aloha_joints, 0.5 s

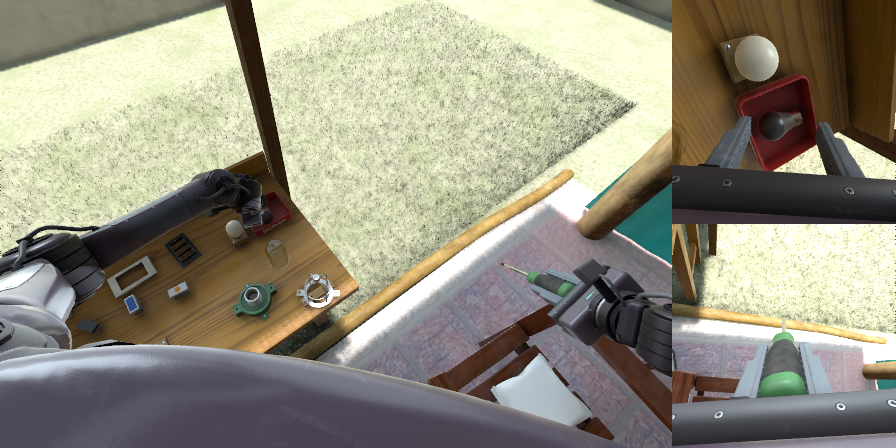R joints 93 107 -123 135 -25 -21 -142, 404 -316 312, 61 18 -77, 71 -55 44, 29. L joints 33 43 -55 71 -36 -49 16, 574 351 113, 38 28 -88, 80 38 46, 64. Torso joints 925. Base. Head 11 57. Camera 123 13 842, 53 11 -84, 20 -98 0
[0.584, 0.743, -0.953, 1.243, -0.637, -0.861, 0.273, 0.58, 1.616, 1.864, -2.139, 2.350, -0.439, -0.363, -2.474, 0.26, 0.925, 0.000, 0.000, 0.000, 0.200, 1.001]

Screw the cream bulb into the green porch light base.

[0.510, 0.702, -0.751, 1.205, -0.726, -0.876, 0.530, 0.58, 1.616, 1.865, -2.138, 2.350, -0.438, -0.363, -2.475, 0.00, 0.925, 0.000, 0.000, 0.000, 0.199, 1.001]
